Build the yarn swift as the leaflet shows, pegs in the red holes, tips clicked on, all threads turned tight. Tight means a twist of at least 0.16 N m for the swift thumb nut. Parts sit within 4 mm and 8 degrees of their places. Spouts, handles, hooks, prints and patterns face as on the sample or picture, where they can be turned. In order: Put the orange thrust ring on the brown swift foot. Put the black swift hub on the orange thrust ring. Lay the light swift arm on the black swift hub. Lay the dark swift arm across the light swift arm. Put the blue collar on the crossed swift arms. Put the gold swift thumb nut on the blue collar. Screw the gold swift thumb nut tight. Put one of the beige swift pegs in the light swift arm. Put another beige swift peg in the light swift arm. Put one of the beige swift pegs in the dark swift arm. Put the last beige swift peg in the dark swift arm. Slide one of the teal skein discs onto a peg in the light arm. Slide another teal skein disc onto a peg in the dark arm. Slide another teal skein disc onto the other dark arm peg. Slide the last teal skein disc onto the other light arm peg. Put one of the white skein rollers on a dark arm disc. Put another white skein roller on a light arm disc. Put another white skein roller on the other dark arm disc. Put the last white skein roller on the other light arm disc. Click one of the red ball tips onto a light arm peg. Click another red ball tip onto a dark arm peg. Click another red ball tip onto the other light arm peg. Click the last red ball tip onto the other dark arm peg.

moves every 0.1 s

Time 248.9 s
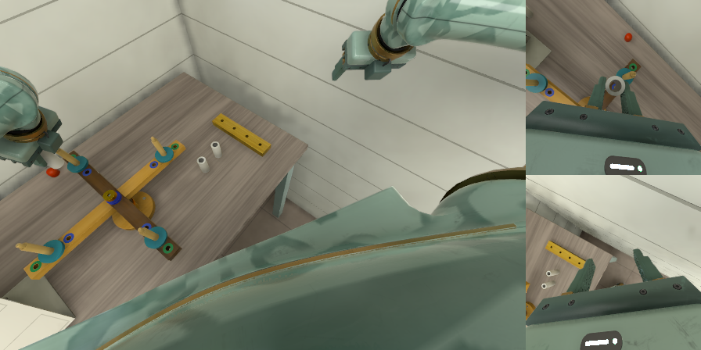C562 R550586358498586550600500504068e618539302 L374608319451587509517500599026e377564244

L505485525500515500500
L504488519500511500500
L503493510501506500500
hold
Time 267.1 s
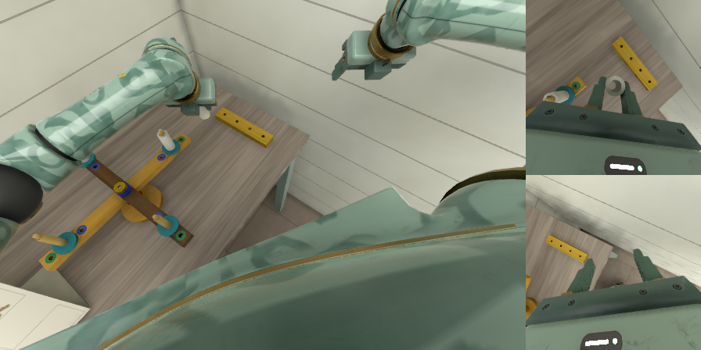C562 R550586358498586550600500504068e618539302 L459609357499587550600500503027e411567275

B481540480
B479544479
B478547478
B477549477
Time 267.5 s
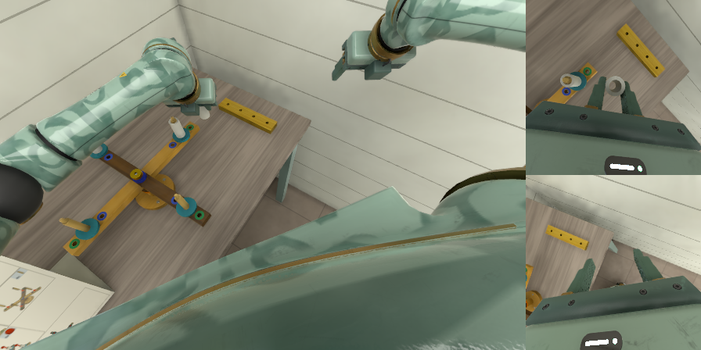C562 R550586358498586550600500504068e620539305 L459609357499587550600500503027e413567277

B476550476
B476551475
B476550475
B477549476
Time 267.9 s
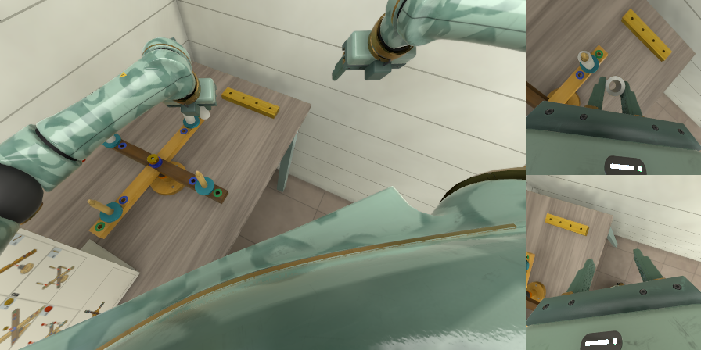C562 R550586358498586550600500504068e620539306 L459609357499587550600500503027e413567277

B478547477
B479543479
B481539481
B483535483
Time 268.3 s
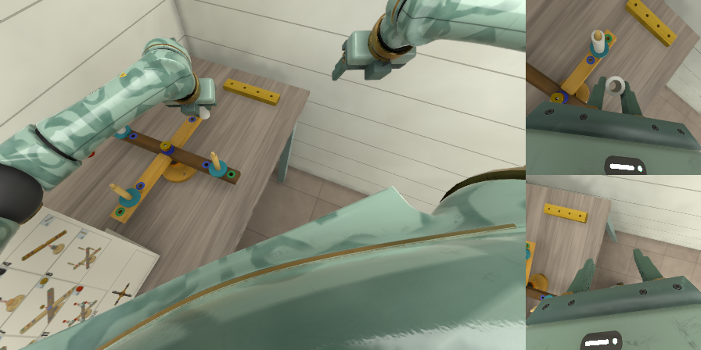C562 R550586358498586550600500504068e619539305 L459609357499586550600500503027e412567277

B486530486
B488525489
B491519491
B494512494
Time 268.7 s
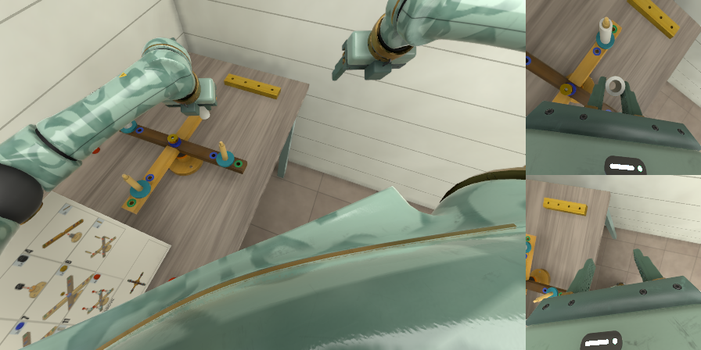C562 R550586358498586550600500504068e619539303 L459609357499586550600499503027e412567276

hold
hold
hold
hold
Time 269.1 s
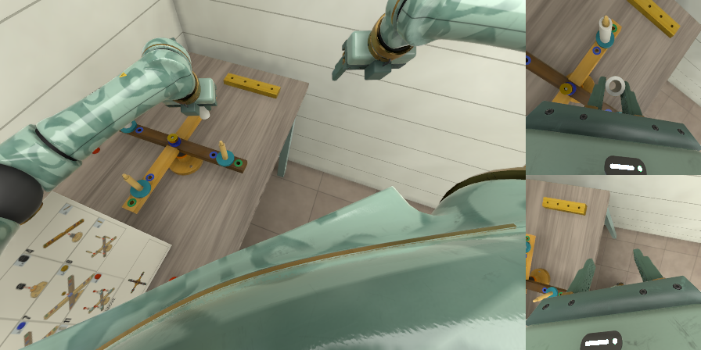C562 R550586357498587550600500504068e618539302 L459609357499587550600500503027e411567275

hold
hold
hold
L503492494
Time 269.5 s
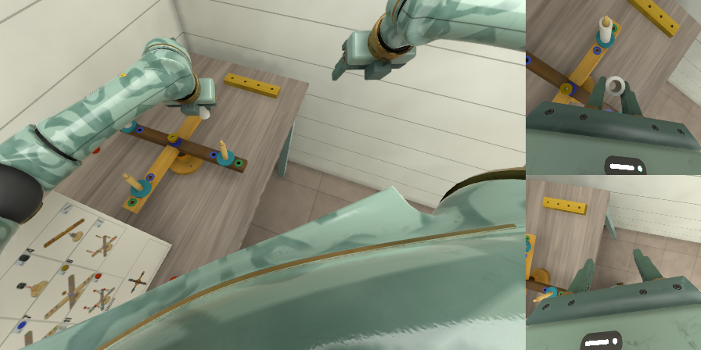C562 R550586358498586550600500504068e618539302 L459609357499587550600500504027e411567275

L505485486500501500500
L509484474500502500500
L513488465500502500500
L516491460499502500500
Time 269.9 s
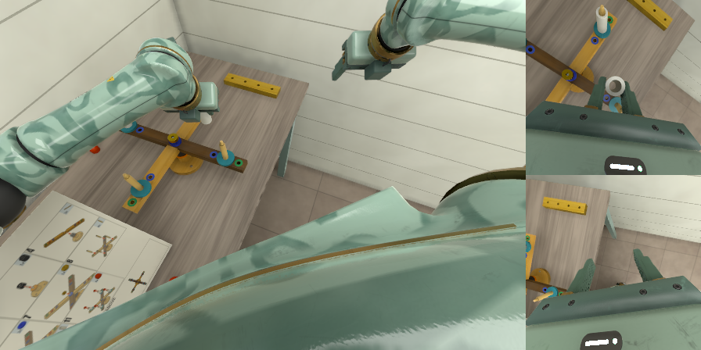C562 R550586358498586550600500504068e618539302 L464603345500586551600500501027e407566274

L518494458499502500500
L517497458499502500500
L515500461499502501500
L512505469499502500500
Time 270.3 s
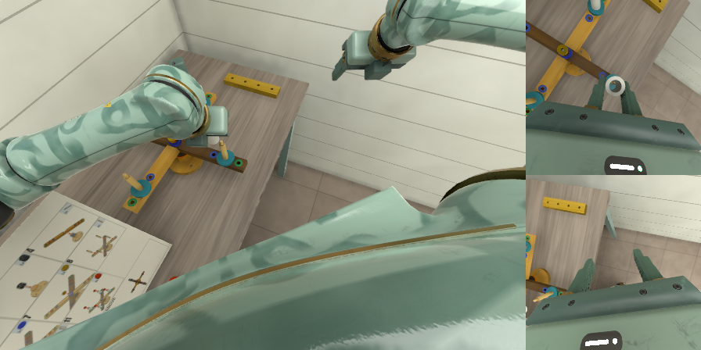C562 R550586358498586550600500504068e618539302 L470602328501586551600500498027e404566272

L509508478
L504506489
hold
hold
L501500499
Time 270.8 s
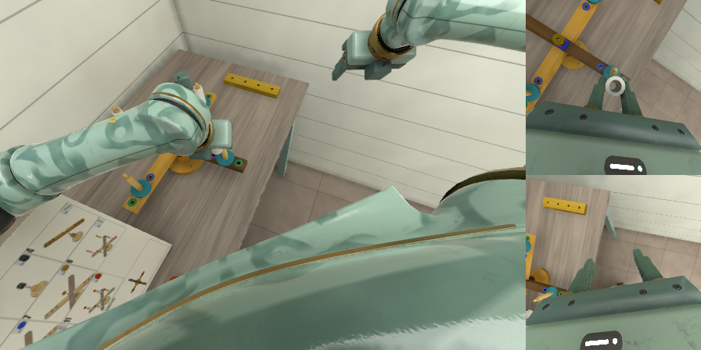C562 R550586358498586550600500504068e618539302 L472604324502587550600500497027e404568271

L501500501
L501501509
L502501518500501501500
L502503521
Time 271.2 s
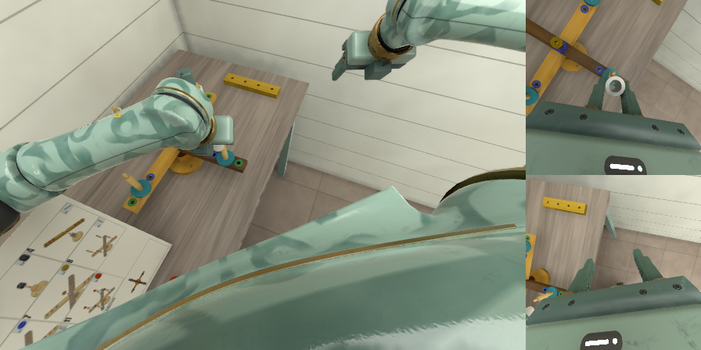C562 R550586358498586550600500504068e618539302 L472604328501587549600500497027e406568272

L502505518
L501507510
L500508503
L500509500
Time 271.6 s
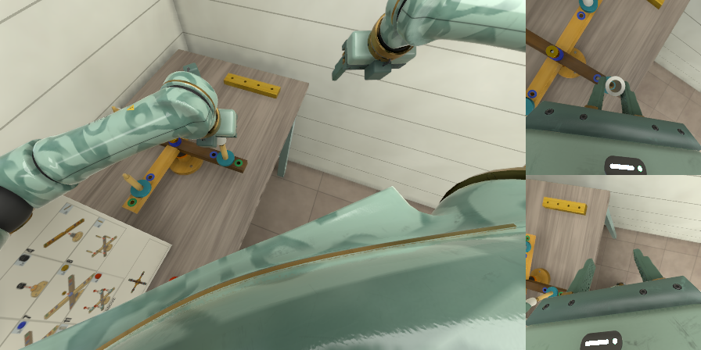C562 R550586358498586550600500504068e618539302 L473607333501587550600501496027e408569273

L500509499e501509496
L500509499
L500510500
L500514500
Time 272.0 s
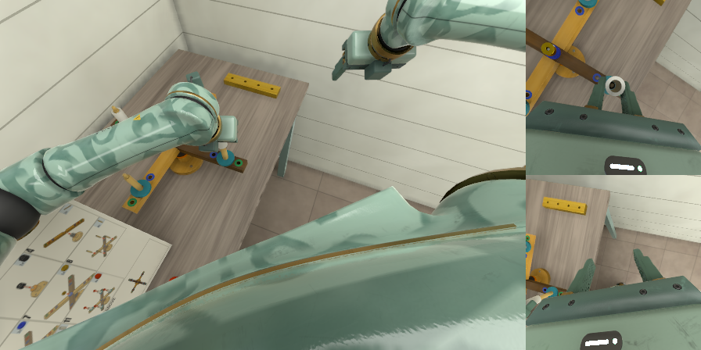C562 R550586358498586550600500504068e618539302 L473612333501587550600501496027e409572272

L500519499
L500524499
L500527499
L500524499
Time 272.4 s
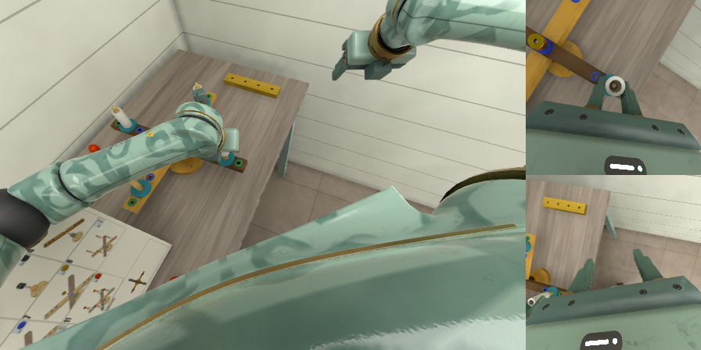C562 R550586358498586550600500504068e618539302 L473622333501587550600501496027e410577269

L500517500
L499509499
L500503499
hold
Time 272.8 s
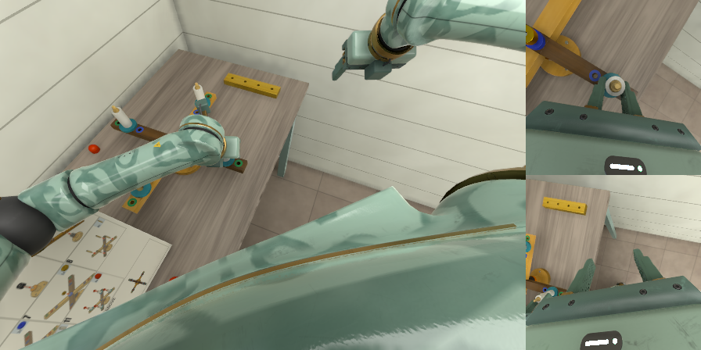C562 R550586358498586550600500504068e618539302 L473627333501587550600501496027e410579268

hold
L500499500
hold
hold
L500499500
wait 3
L500499499500500500517
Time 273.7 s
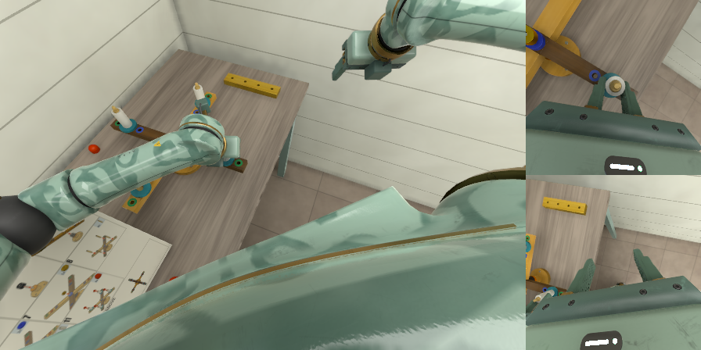C562 R550586358498586550600500504068e618539302 L473626333501587550600500496027e410579268

hold
L500500500
hold
L500493500
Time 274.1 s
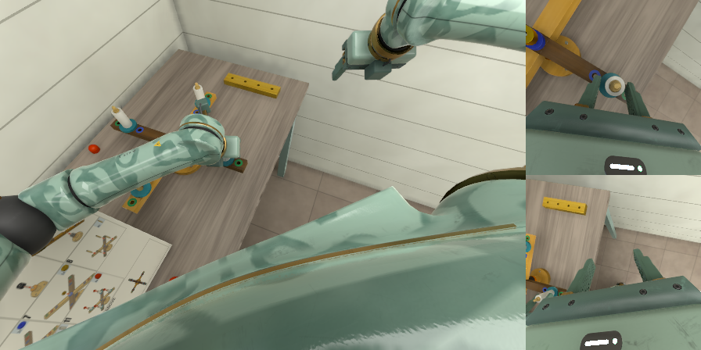C562 R550586358498586550600500504068e618539302 L473626333501587550600500496044e410579268

L500479499
L499467499500498500500
L497460500500495500500
L489463500499490500503
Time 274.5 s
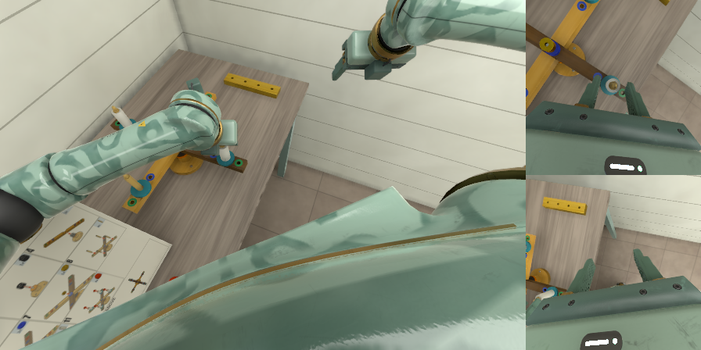C562 R550586358498586550600500504068e618539302 L472612333499587550600500501044e409573271

L477475500498485500500
L468487500498481500500
L464495500499480500500
L463499499499481500500
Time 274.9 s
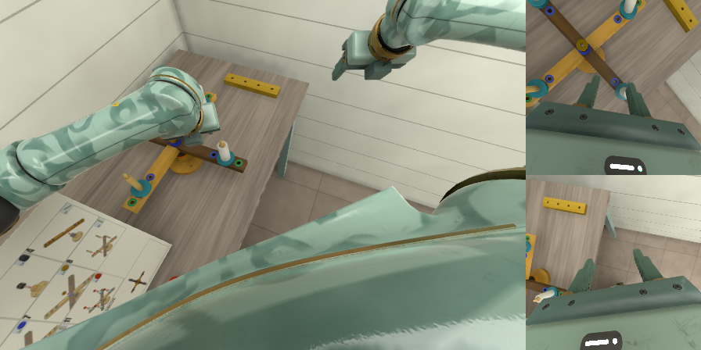C562 R550586358498586550600500504068e618539302 L458607333486588546596500528047e405568271

L462500499498481500500
L463500499498481499500e489498493
L463501499499480499500
L463502498499481500500
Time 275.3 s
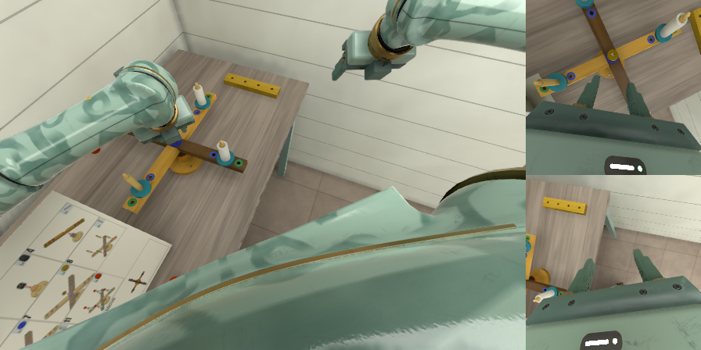C562 R550586358498586550600500504068e618539302 L442608333475589538584500555047e399567268

L463500499499481500500
L464500498499481499500
L464501497499481499500
L464501495499481499500
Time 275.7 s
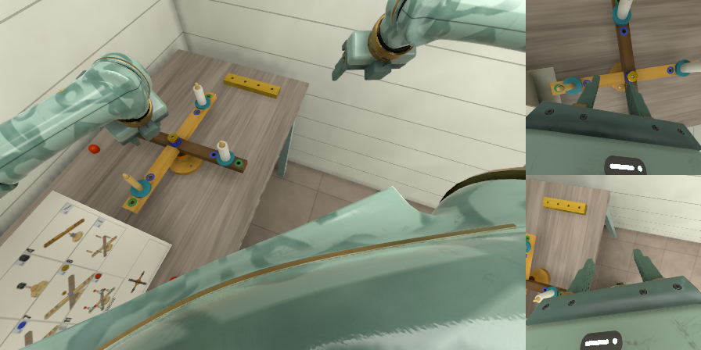C562 R550586358498586550600500504068e618539302 L426608332467590528565500576047e394564265

L464500493499481499500
L466500491499481499500
L465501489499480499500
L467501487499481499500
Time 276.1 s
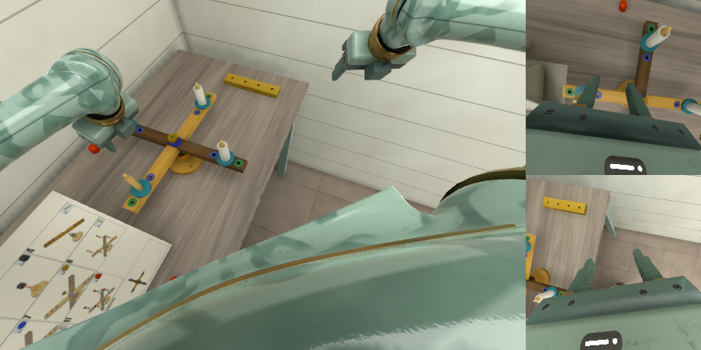C562 R550586358498586550600500504068e618539302 L411609328462591517540500592047e389562262

L468501485499481499500
L469501482499481499500
L470500480500481498500
L477500484500485499500
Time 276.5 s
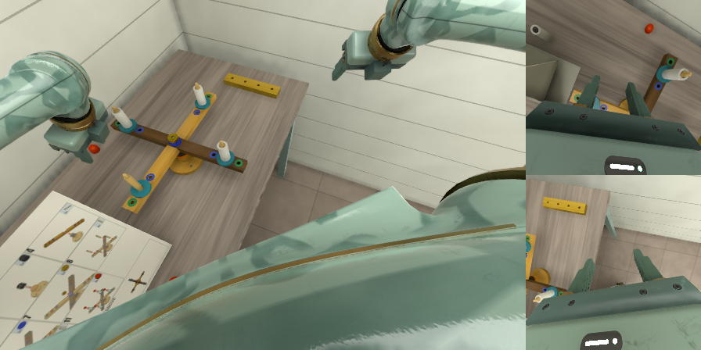C562 R550586358498586550600500504068e618539302 L398609321461592506513500599047e383559256

L489500492
hold
L501499500500500500500
hold
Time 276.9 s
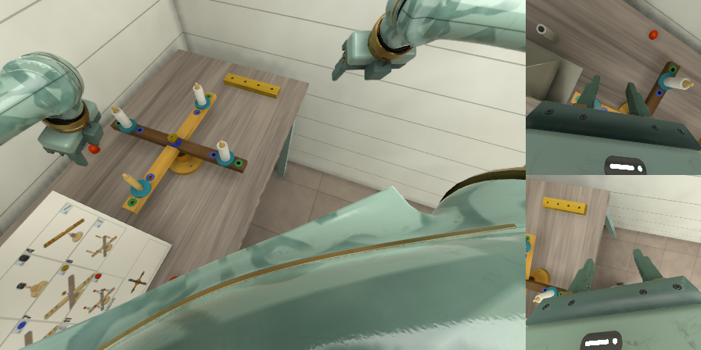C562 R550586358498586550600500504068e618539302 L397609320461592504510500600047e382558255

L493500493500495499500
L483502482500488499500
L477502475500483498500
L476501472500481498500
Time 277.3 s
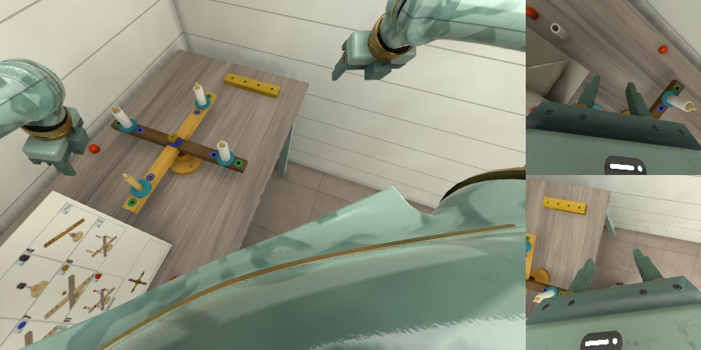C562 R550586358498586550600500504068e618539302 L389610312463593497491500600047e378557250

L477501470500480498500
L480501470500480498500
L482500470500481499500
L483500468500481499500
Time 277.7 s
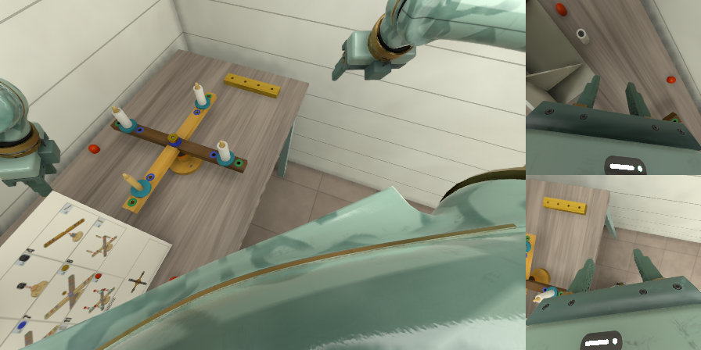C562 R550586358498586550600500504068e618539302 L381610299467594487463500593047e372554240

L484501467500481498500
L484501467501481498500
L485501468501481499500
L485501468500480499500
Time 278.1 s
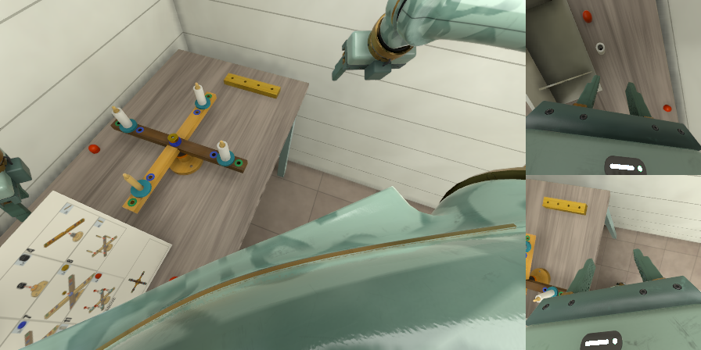C562 R550586358498586550600500504068e618539302 L374611285474595480438499578047e368551228

L485501469500481499500
L484502468501481499500
L486507470501481499500
L488514474501481499500
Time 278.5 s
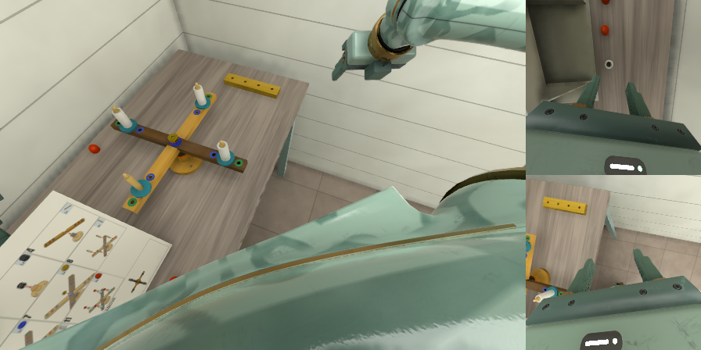C562 R550586358498586550600500504068e618539302 L367613273482595475418500557047e366548217

L490523479501481499500
L493529484501481499500
L496532489501481499500
L498533493502481500500
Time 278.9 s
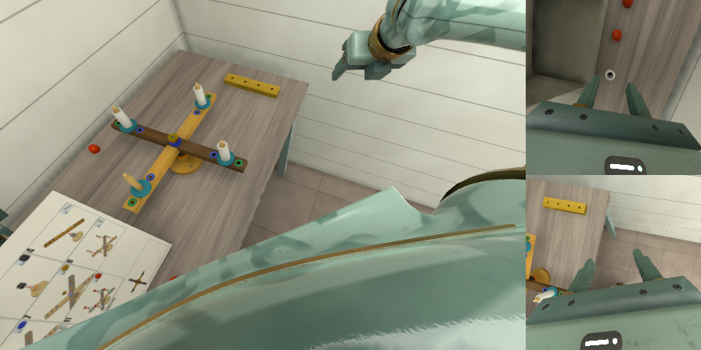C562 R550586358498586550600500504068e618539302 L365626266492596473405501531047e366551212

L500533495502481500500
L500532497502482500500
L501530499502485500500
L501526500501489500500
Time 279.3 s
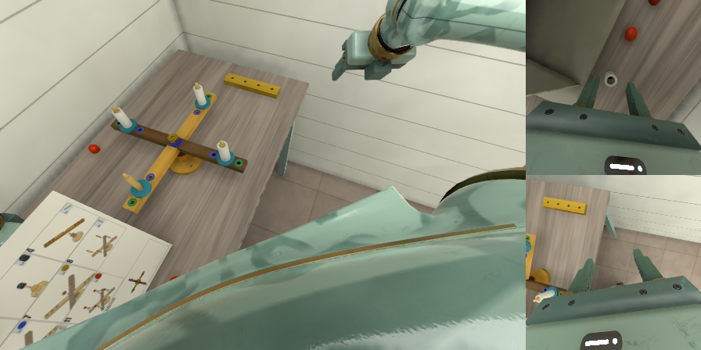C562 R550586358498586550600500504068e618539302 L365640265498596474400500507047e367556213

L501518500501493500500
L500508500
hold
hold
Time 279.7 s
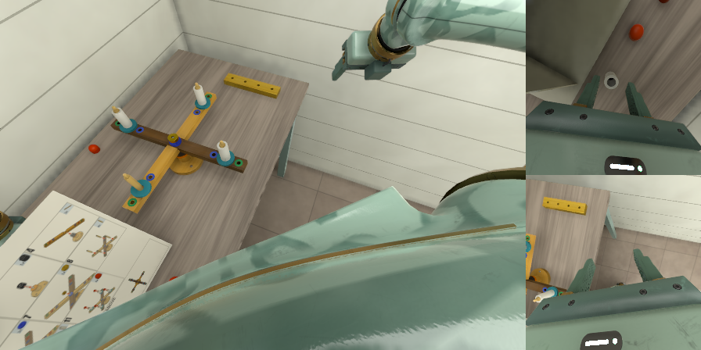C562 R550586358498586550600500504068e618539302 L365643265499597474400500503047e367558214

L501507500
L502515501
L502521501
L501522501
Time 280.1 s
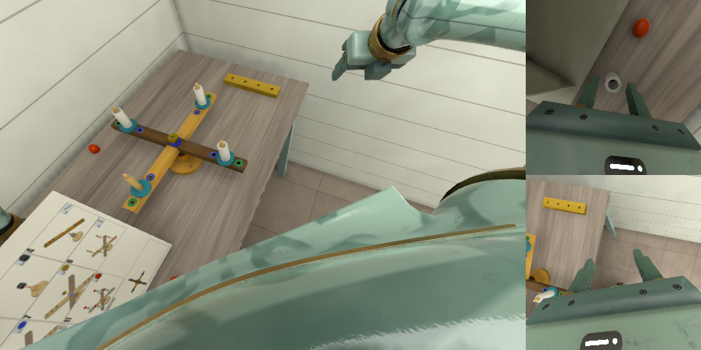C562 R550586358498586550600500504068e618539302 L365650266499597474400500503047e368561216

L501520500
L500515500
L500508499
hold
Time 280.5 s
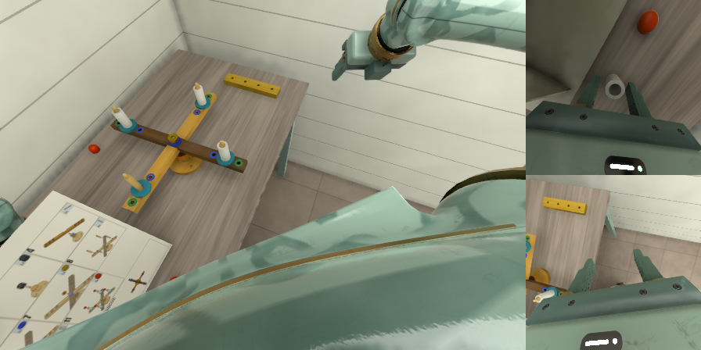C562 R550586358498586550600500504068e618539302 L366655266499597474400500503047e370565218

hold
L500500500500500500460
L500500500500500500460
L500499500500500500468
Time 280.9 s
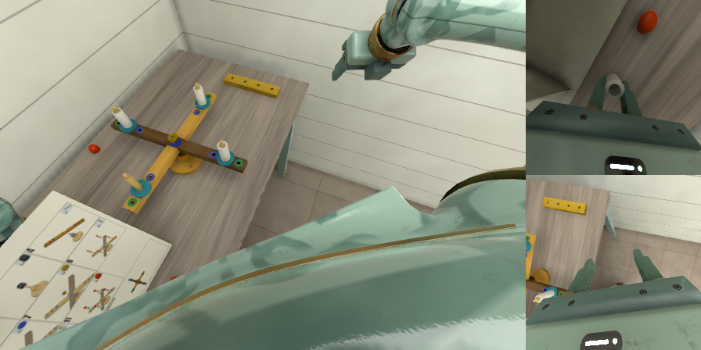C562 R550586358498586550600500504068e618539302 L365655266499597474400500503025e370565218

hold
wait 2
L500489502500504500500
L501478506500508500500
L503472516500512500500
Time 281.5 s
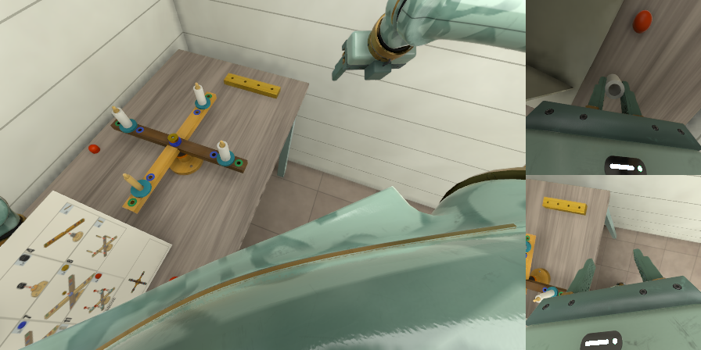C562 R550586358498586550600500504068e619539302 L365651267498597474400500509025e369563217

L505472526500516500500
L505475533500519500500
L506479537500520500500
L506480539499520500500
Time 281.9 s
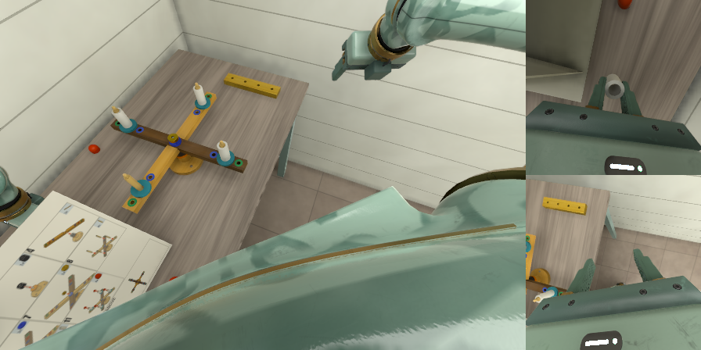C562 R550586358498586550600500504068e618539302 L368640280491597476406500535025e370561225

L507480539500519500500
L508480539500519500500
L509480538500519500500
L512479536500520500500
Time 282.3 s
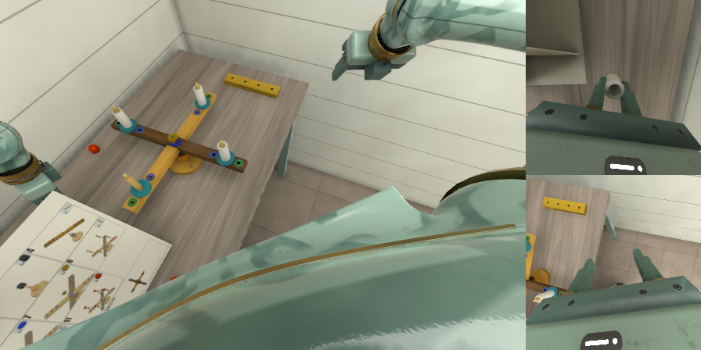C562 R550586358498586550600500504068e618539302 L371632297485597479420501560025e374560238

L516477533501520500500
L522476528501519500500
L527475523500519500500
L531475517500519501500
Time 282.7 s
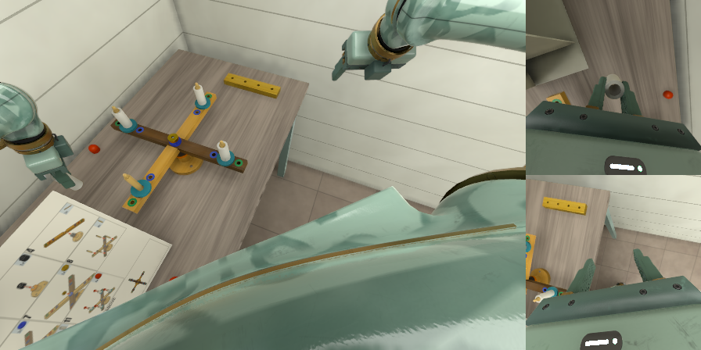C562 R550586358498586550600500504068e618539302 L380621310479597485441500581025e377558248

L533476511500519500500
L535477505500520500500
L537478500500520500500
L538480495500519500500
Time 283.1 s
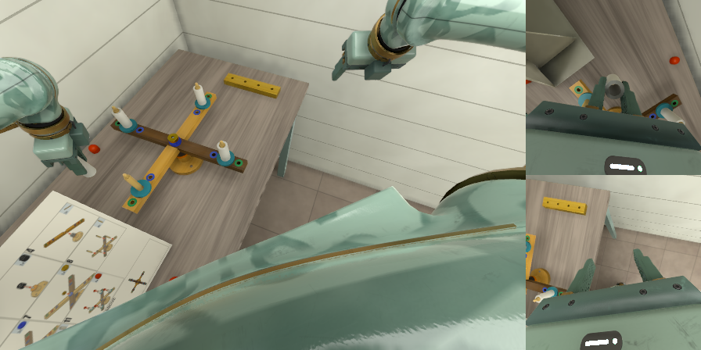C562 R550586358498586550600500504068e618539302 L395611313475596492468499595025e378554251

L539481492499519499500
L538481492499519499500
L538481492500519500500
L538485491500519500500
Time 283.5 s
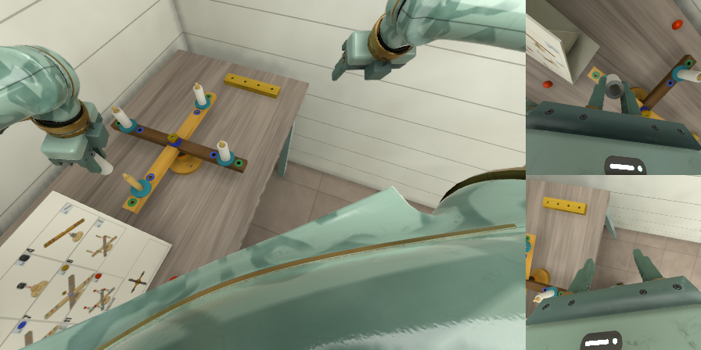C562 R550586358498586550600500504068e618539302 L411603309474597500496499600025e379550254

L537491492499518500500
L528502494499515499500
L516512497500511499500
L506511498500506499500
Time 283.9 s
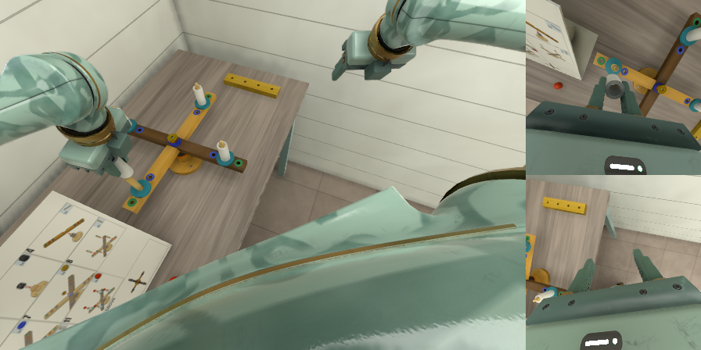C562 R550586358498586550600500504068e618539302 L423603307475597505519500598025e381551257

hold
hold
hold
L492500502500500501500
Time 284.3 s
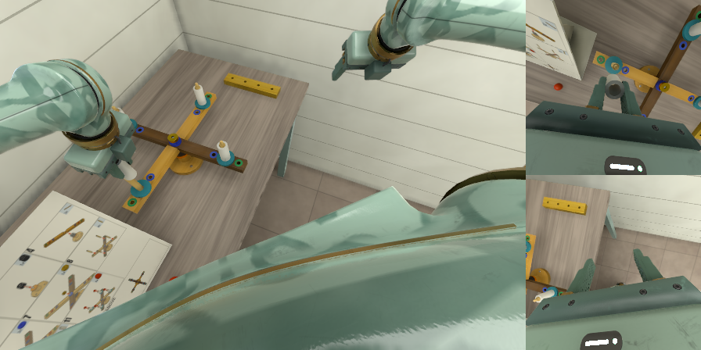C562 R550586358498586550600500504068e618539302 L424604306475597505520500598025e381552257

L484501505
L483504505500500501500
L487507503
L495508501
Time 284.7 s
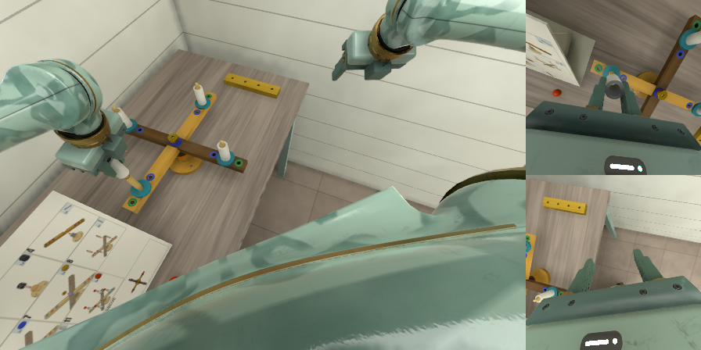C562 R550586358498586550600500504068e619539302 L418606308474596505521501598025e380554255

L499508500
L500508499e502510499
L500508499
L500509500
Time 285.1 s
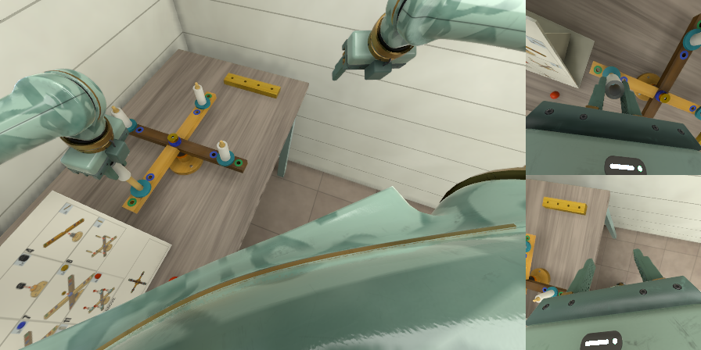C562 R550586357498586550600500504068e618539302 L417610308474596505520500598025e381557254

L500510500
L501515499
L501520499
L500525499
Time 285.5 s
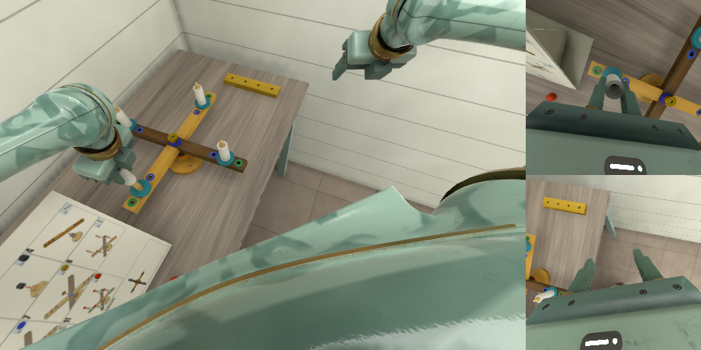C562 R550586358498586550600500504068e618539302 L417616308474596505520500598025e382561253

L500526499
L500522499
L500515499
L500508499
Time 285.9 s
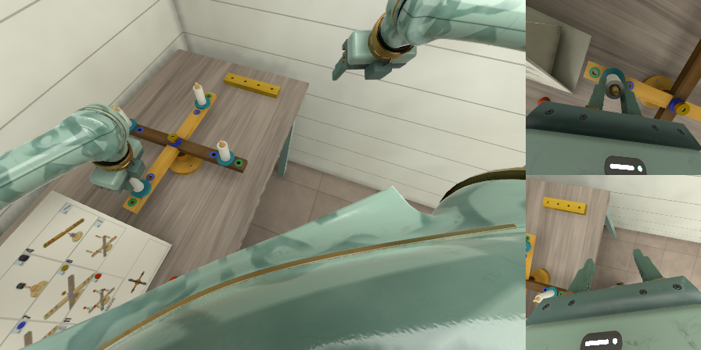C562 R550586357498586550600500504068e618539302 L417626308474596505521500598025e383567252

hold
hold
hold
L500499500500500500519
hold
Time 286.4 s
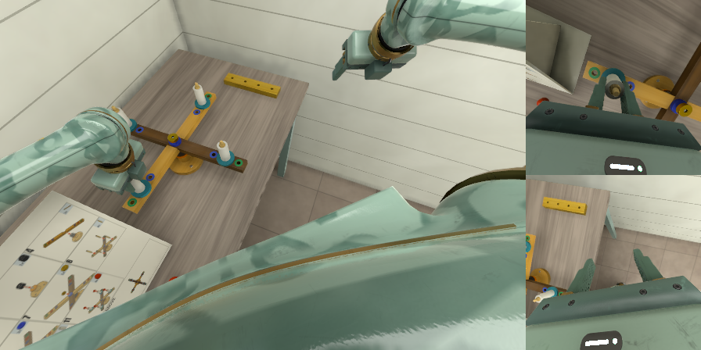C562 R550586357498586550600500504068e618539302 L417627308474596505521500598027e383568251

hold
hold
L500493500
L500480500
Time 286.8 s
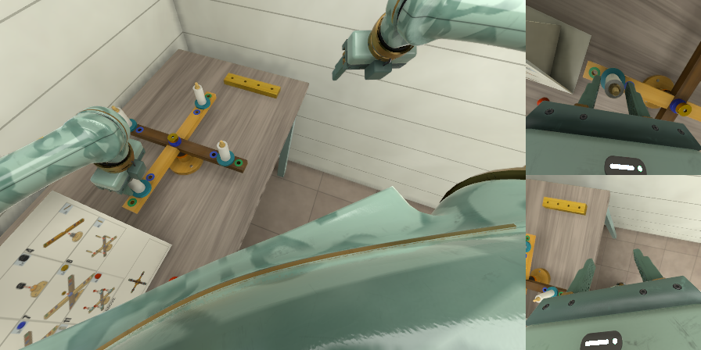C562 R550586357498586550600500504068e618539302 L417625308474596505521500598044e383567252

L500465499500499500500
L500454499500496500500
L499448498500492500504
L497445497499488500500
